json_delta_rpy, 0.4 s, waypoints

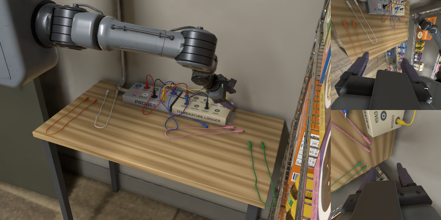R 492 -618 170, 54 -47 -70, 83 16 53, 61. L 350 144 372, 3 -73 -68, -32 -65 69, 94. Base. Camera -647 -811 844, 77 33 -54, 39 -92 0

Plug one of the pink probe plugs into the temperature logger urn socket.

{"right": {"position": {"x": 22.5, "y": 0.8, "z": -79.9}, "rotation": {"roll": -23.5, "pitch": 23.0, "yaw": 8.9}, "grip": 0.67}, "left": {"position": {"x": 0.2, "y": 0.5, "z": 0.4}}, "base": {"forward": 0.0, "left": -0.1, "turn_left": 0.0}}
